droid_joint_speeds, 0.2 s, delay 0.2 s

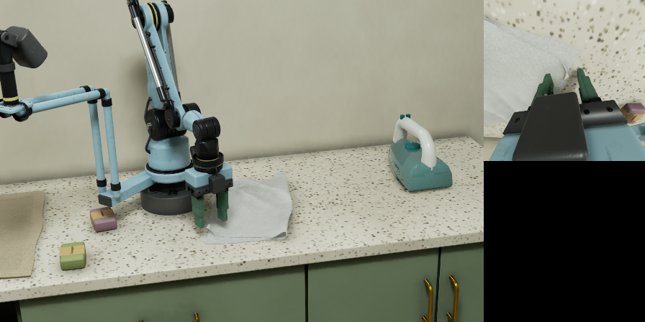R joints 25 -9 144 0 90 -2, 188 -89 41, 0 -1 -100, -39 -92 1, 49. Camera 1200 -1375 844, -54 75 -38, 82 57 -4

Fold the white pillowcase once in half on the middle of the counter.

[0.04, 0.28, 0.32, 0.00, 0.00, -0.04, 0.49]
